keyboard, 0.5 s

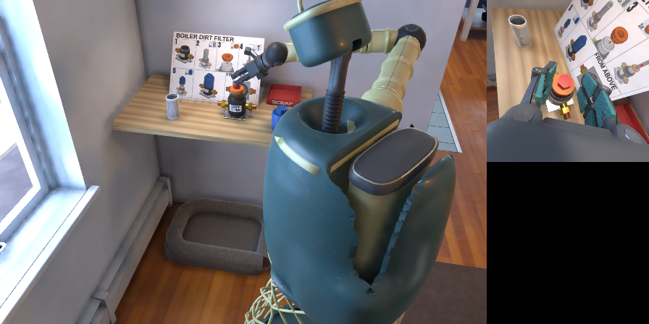R -7 797 1638, -57 64 51, 66 0 75, 49. Base. Camera 987, 0 60 80, 100 0 0

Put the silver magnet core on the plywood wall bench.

> a18 f22 w14 x1
